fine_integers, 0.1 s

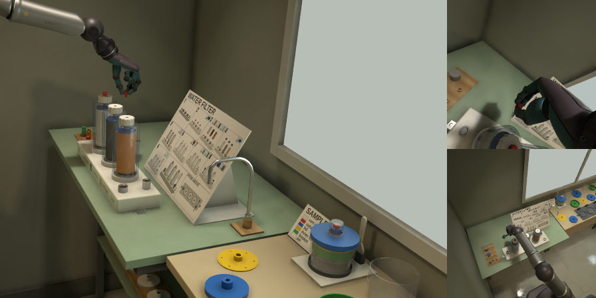R 669 137 246, 3 0 -100, 100 2 3, 7, tips 15 35 124, 24 56 126, 6 59 125, -10 42 56, -22 41 51. Base. Camera 90 -1597 744, 46 82 -35, 89 -46 8
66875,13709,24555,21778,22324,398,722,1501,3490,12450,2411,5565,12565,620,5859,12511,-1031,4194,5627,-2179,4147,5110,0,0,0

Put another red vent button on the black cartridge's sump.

63964,7283,26907,21972,22131,383,0,1646,4829,12006,2206,4976,12294,569,5304,12254,-1053,4214,5617,-2106,4069,5155,-8,2,0
